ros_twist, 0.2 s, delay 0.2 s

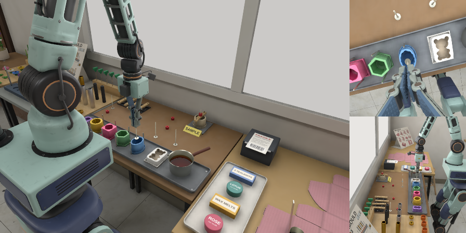R 331 27 142, 0 0 -100, 0 -100 0, 1. Base. Camera -229 -519 634, 72 47 -52, 56 -83 3

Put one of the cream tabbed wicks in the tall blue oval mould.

twist: {linear: {x: 0.001, y: 0.002, z: -0.088}, angular: {x: 0.00, y: 0.00, z: 0.00}}
gripper: {position: 0.001}
cmd_vel: {linear: {x: 0.000, y: 0.000}, angular: {z: 0.00}}
